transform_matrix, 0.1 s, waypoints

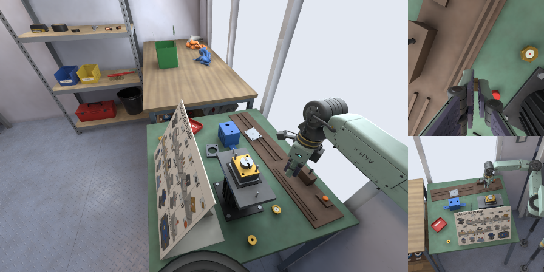R 588 -298 106, 1 -1 -100, -72 70 -1, 4. Base. Head 0 42. Camera 240 0 586, 74 0 -67, 0 -100 0
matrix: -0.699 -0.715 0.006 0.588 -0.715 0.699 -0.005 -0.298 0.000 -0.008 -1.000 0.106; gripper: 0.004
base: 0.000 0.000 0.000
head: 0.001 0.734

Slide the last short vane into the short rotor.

matrix: -0.155 -0.988 0.003 0.580 -0.988 0.155 0.003 -0.264 -0.004 -0.002 -1.000 0.149; gripper: 0.000
base: -0.001 0.001 0.000
head: -0.003 0.733
